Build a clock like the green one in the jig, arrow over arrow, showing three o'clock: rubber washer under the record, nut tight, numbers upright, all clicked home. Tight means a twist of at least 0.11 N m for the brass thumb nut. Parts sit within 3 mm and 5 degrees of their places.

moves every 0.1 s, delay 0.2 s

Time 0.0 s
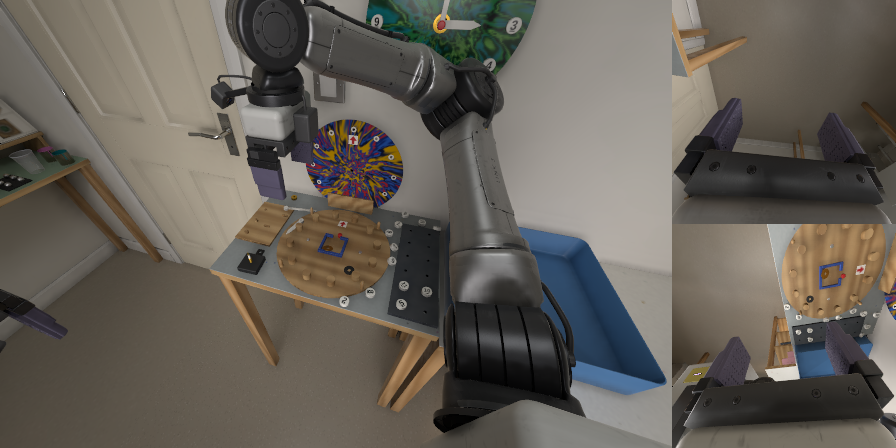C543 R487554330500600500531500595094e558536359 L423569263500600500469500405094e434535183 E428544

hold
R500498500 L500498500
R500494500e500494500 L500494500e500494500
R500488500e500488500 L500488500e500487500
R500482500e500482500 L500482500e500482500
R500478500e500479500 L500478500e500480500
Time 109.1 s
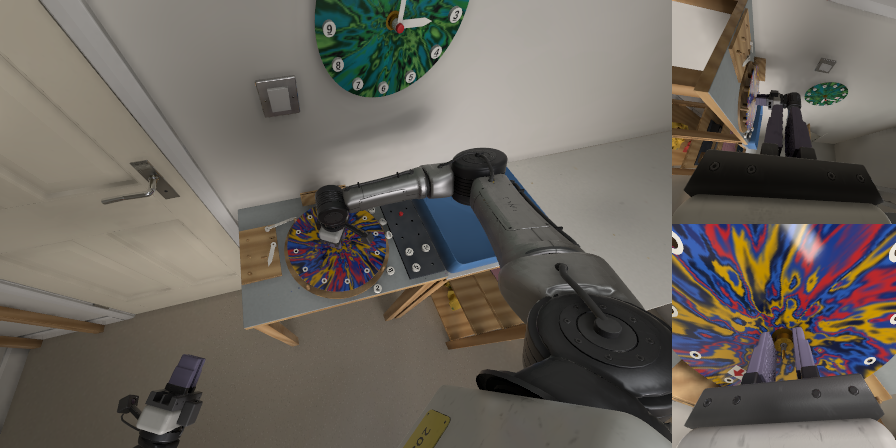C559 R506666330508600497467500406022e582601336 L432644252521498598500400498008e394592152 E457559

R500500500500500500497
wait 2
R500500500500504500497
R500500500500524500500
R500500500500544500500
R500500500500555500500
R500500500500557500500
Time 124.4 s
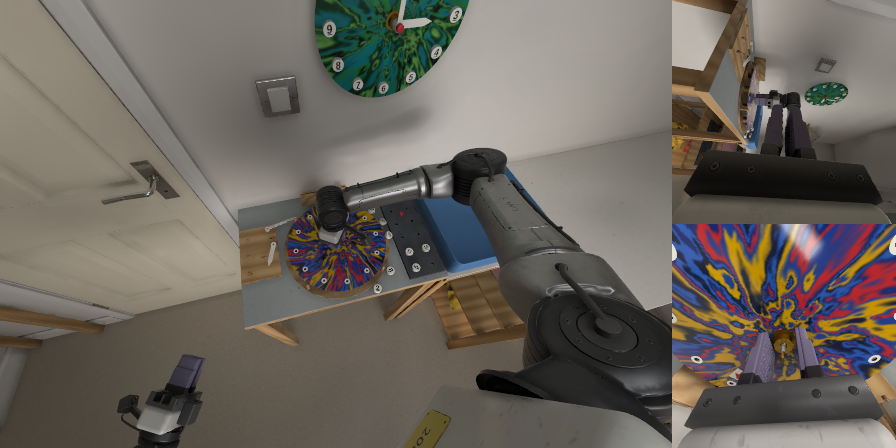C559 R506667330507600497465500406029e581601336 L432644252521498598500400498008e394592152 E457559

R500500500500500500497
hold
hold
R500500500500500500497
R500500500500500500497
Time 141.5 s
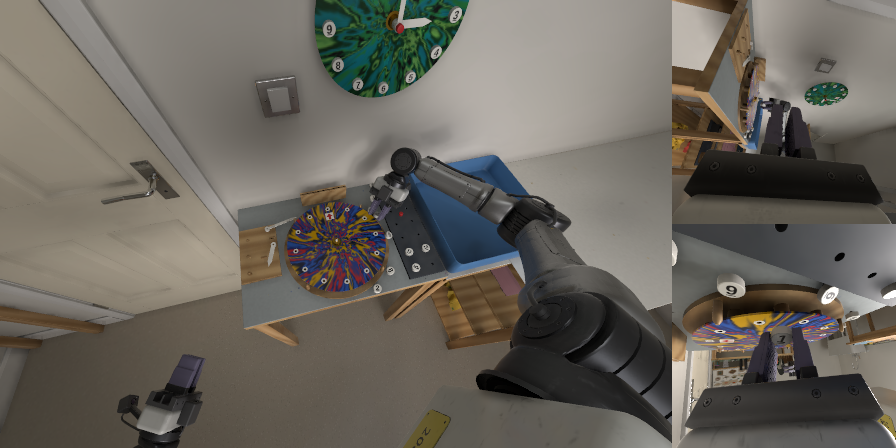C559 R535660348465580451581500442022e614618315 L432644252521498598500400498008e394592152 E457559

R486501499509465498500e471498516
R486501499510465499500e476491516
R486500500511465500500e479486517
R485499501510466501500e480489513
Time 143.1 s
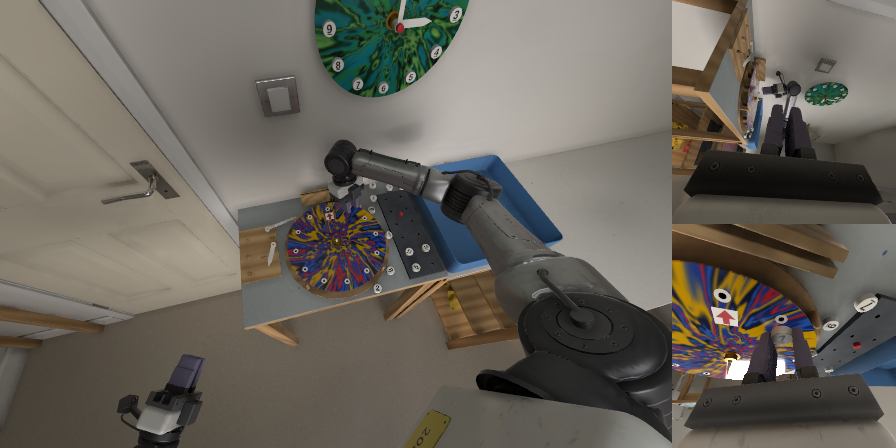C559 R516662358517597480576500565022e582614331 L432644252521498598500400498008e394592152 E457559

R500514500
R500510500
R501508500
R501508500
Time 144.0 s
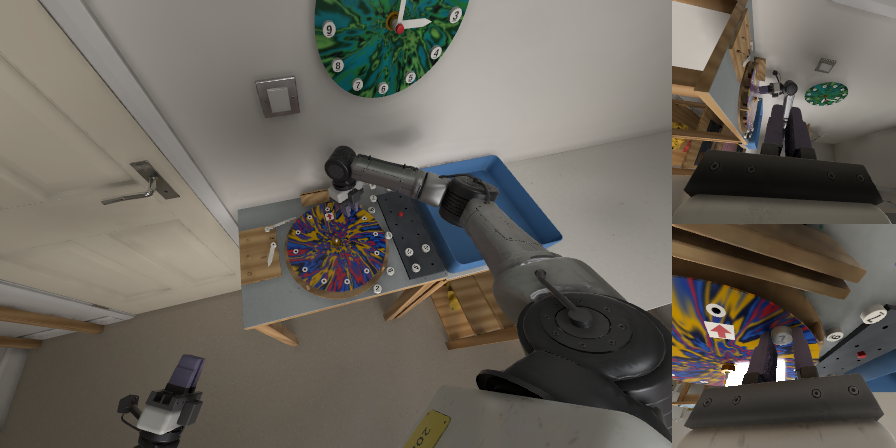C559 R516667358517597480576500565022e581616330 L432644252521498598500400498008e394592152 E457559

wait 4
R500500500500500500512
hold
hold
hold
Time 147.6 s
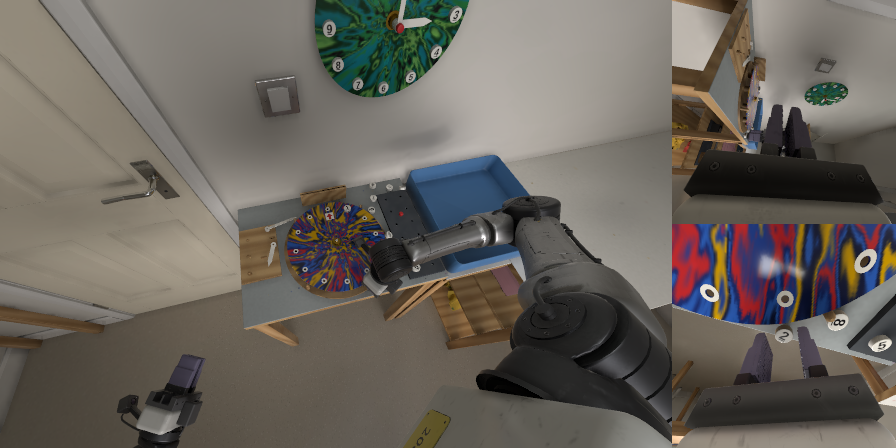C559 R534669296500600500572500569034e613616317 L432644252521498598500400498008e394592152 E457559

R500507500
hold
hold
hold
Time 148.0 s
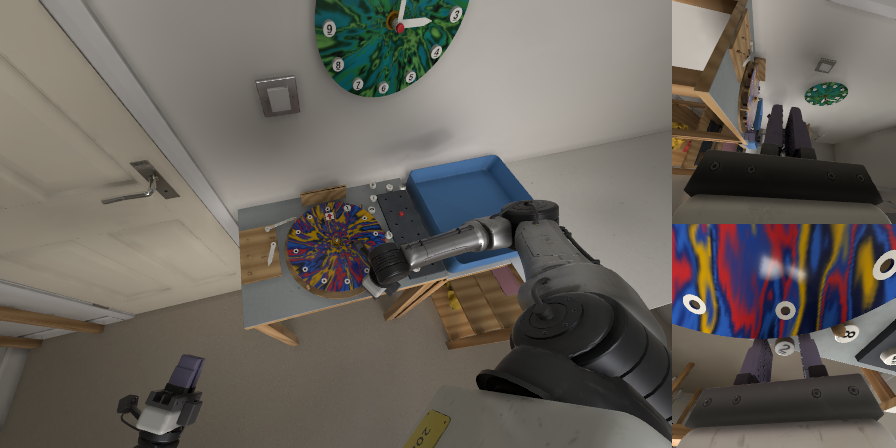C559 R534674296500600500573501569034e613618316 L432644252521498598500400498008e394592152 E457559

R500500500500500500466
hold
hold
hold
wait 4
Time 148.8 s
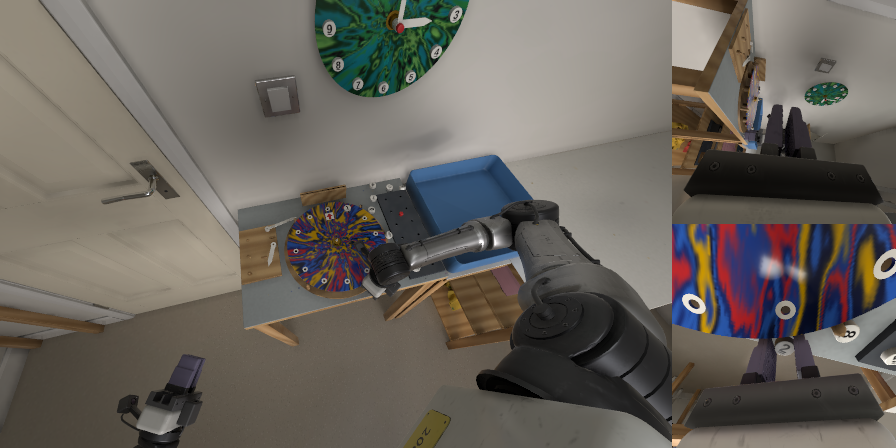C559 R534674296500600500573501569023e613618316 L432644252521498598500400498008e394592152 E457559

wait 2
R500489501
R499478504
R498471517500498500500
R496472531500497500500
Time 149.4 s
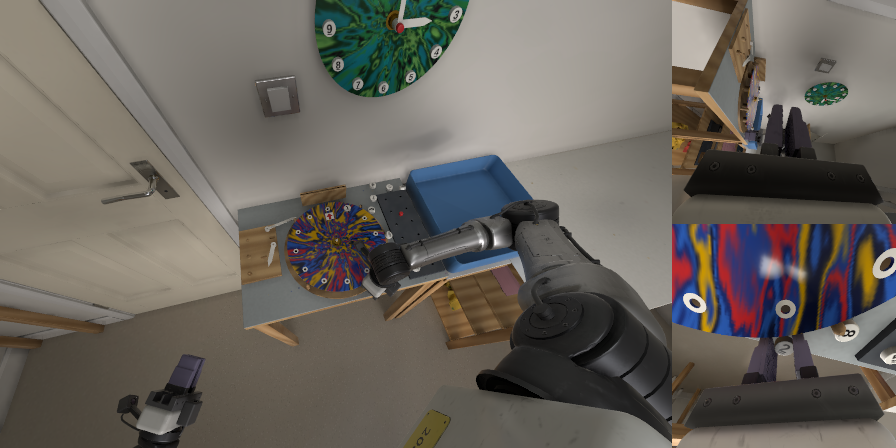C559 R534672296500600500573501569022e613618316 L432644252521498598500400498008e394592152 E457559

R496481542500496500500
R495492548500495500500
R494498551500494500500
R494500551501494500500
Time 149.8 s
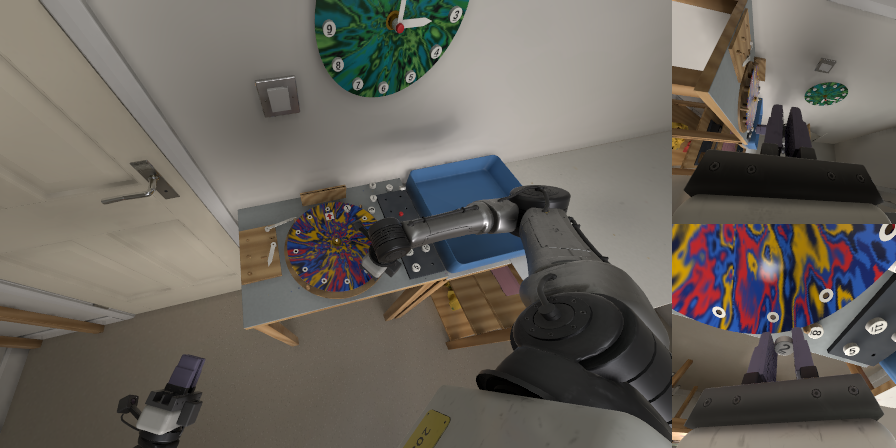C559 R533661308500600499570501571022e614610321 L432644252521498598500400498008e394592152 E457559

R494499552501494500500
R494499552500494500500
R494499551500495500500
R494500548501495500500
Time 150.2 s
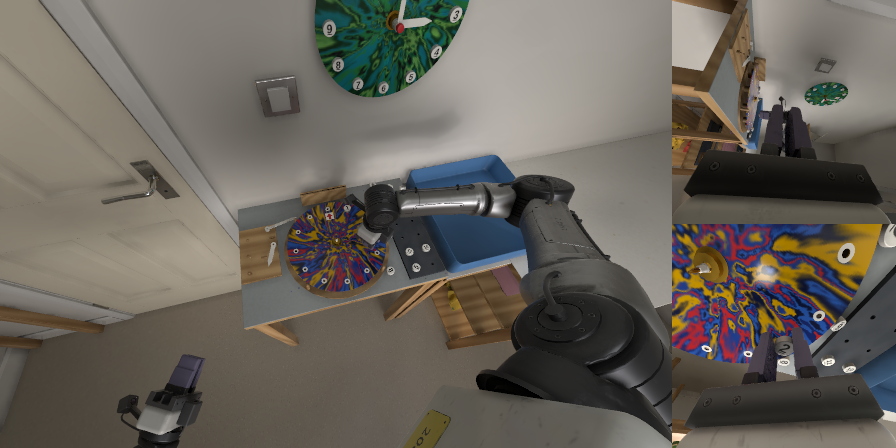C559 R530661329500600500563500577022e612607324 L432644252521498598500400498008e394592152 E457559

R496503537501496500500
R497506525501497500500
R499505512
hold
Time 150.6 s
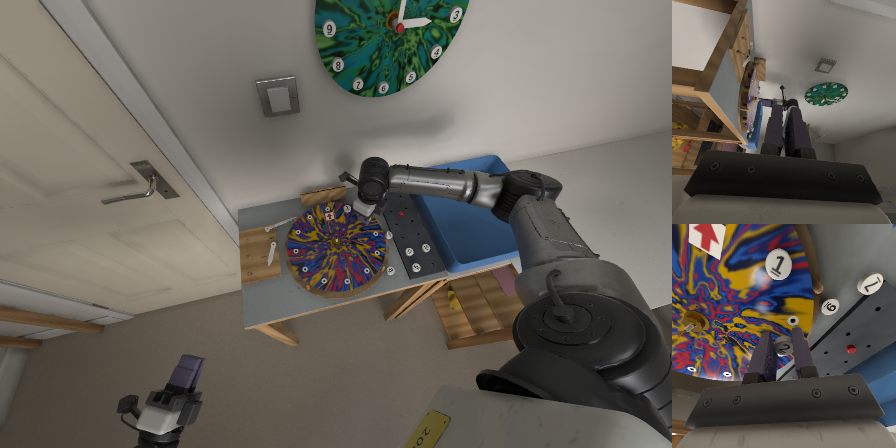C559 R528661349500600499558501582022e606607326 L432644252521498598500400498008e394592152 E457559

R500500500500500500500
hold
hold
R500507500
R500514500
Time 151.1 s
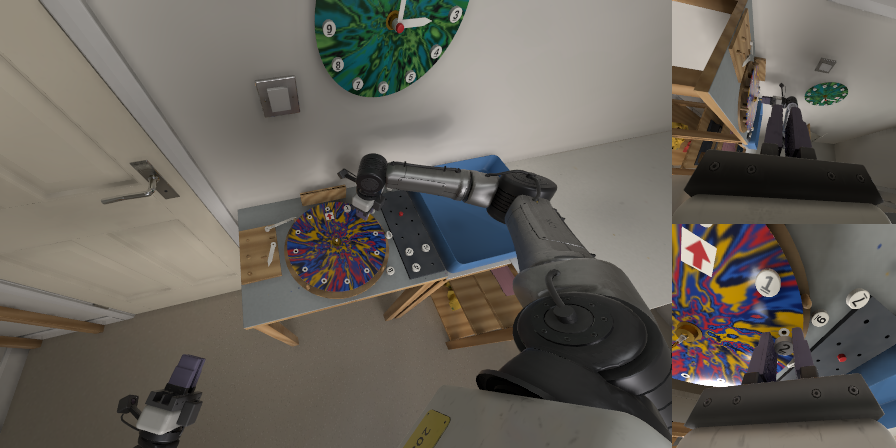C559 R528662352500600500556500583022e605608327 L432644252521498598500400498008e394592152 E457559

R500514499
R499510499
R499509500
R500508500
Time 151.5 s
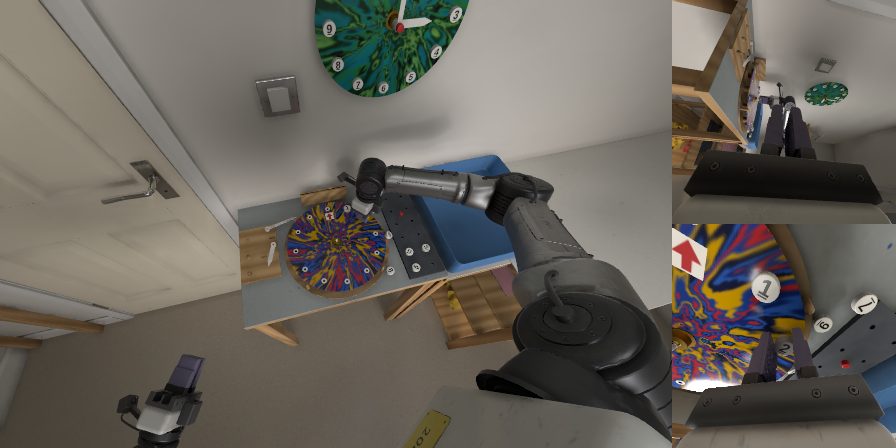C559 R528666352500600500557500582022e605609326 L432644252521498598500400498008e394592152 E457559

R500507500
hold
R500503500
R500499499
hold
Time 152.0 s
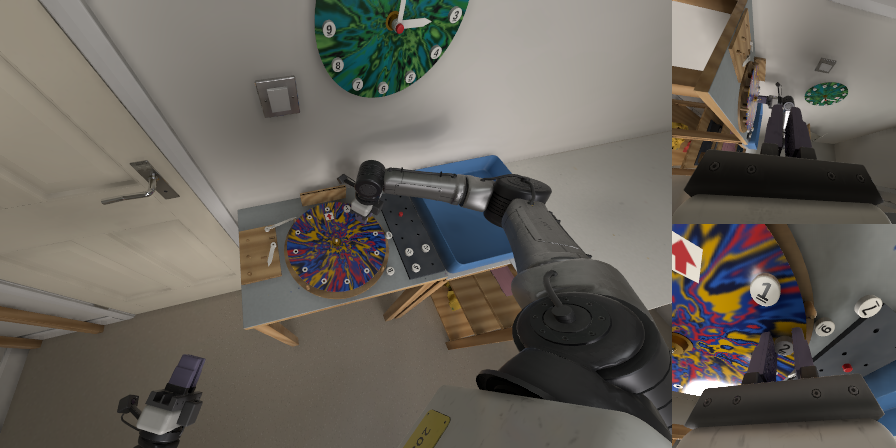C559 R527668352500600500557500582022e604610326 L432644252521498598500400498008e394592152 E457559

R500498500
hold
hold
hold
R500500500500500500512
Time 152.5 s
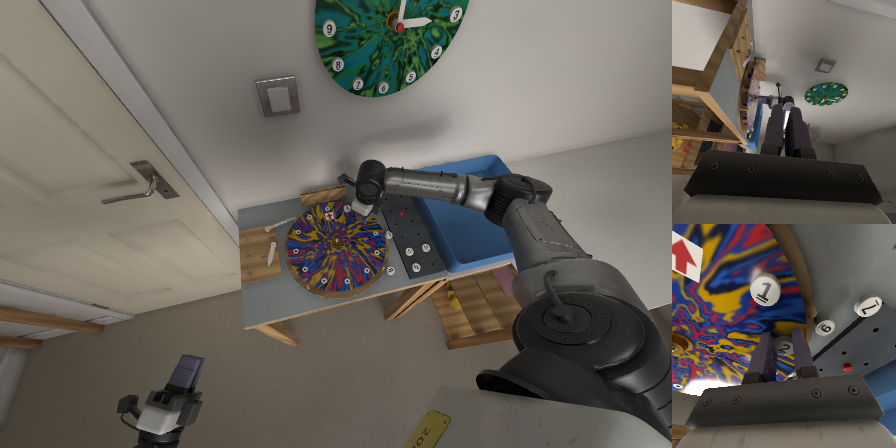C559 R528667352500600500557500582022e604610326 L432644252521498598500400498008e394592152 E457559

hold
hold
hold
hold
hold
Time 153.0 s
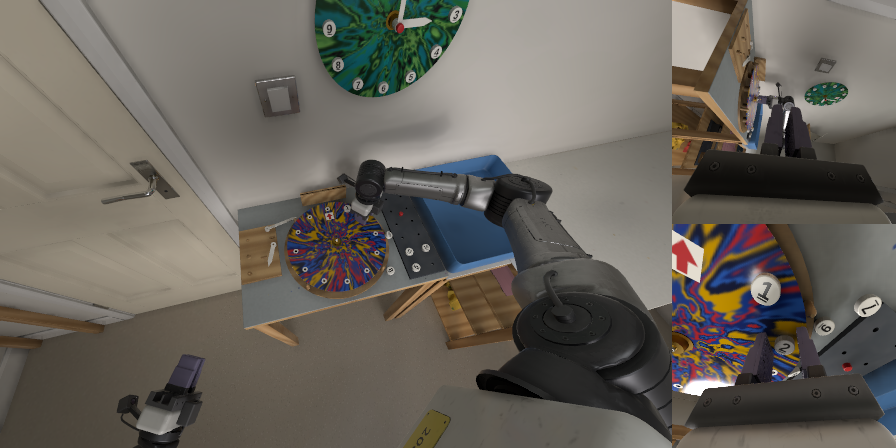C559 R528667352500600500557500582034e604610326 L432644252521498598500400498008e394592152 E457559

R502495498
R506487493
R515486483500501500500
R527493471
R535500461499501499500
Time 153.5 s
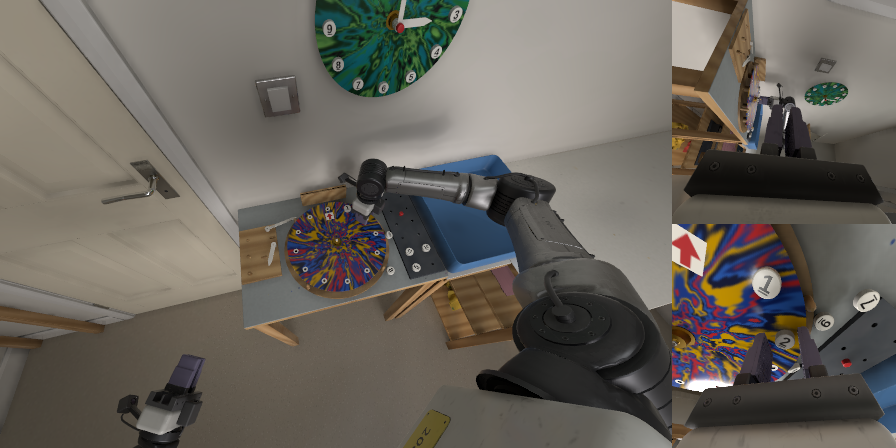C559 R529665351500600500557500583034e606608326 L432644252521498598500400498008e394592152 E457559

R537501458499501499500
R537501458
R537501459500501500500
R537501458499502500500
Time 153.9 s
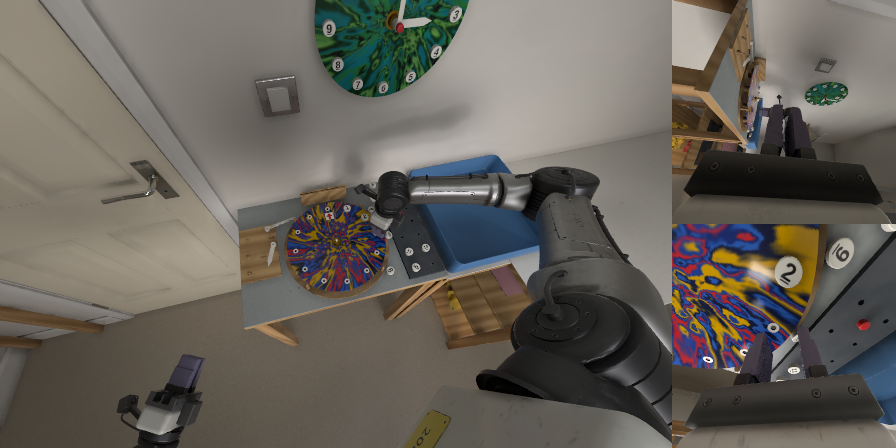C559 R542663336501600500558500582034e620599322 L432644252521498598500400498008e394592152 E457559

R537501458
R532503464499501500500
R524506473
R514507484
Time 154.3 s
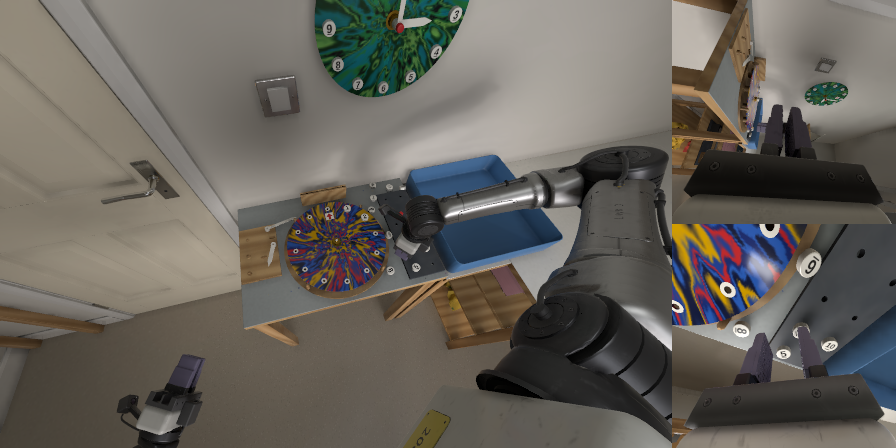C559 R557664319500600499560500580034e631582318 L432644252521498598500400498008e394592152 E457559

hold
R501501499
hold
hold
